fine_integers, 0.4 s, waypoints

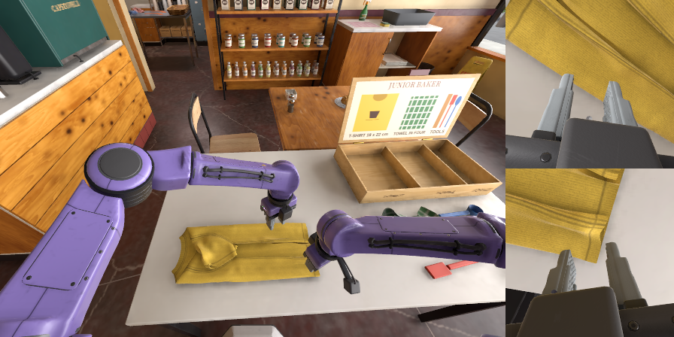R 331 -183 58, 6 0 -100, 47 -88 3, 34. L 450 -75 75, -4 0 -100, -47 88 2, 34. Base. Head 0 46. Camera 131 0 652, 70 0 -72, 0 -100 0
33137,-18274,5815,30307,7619,844,3411,45046,-7540,7460,7530,-30100,-151,3419,0,0,0,-5,7994

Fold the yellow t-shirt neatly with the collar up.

32664,-18384,3950,31362,874,867,3411,46319,-17562,3991,851,-30858,7,3419,25,0,0,3,7994
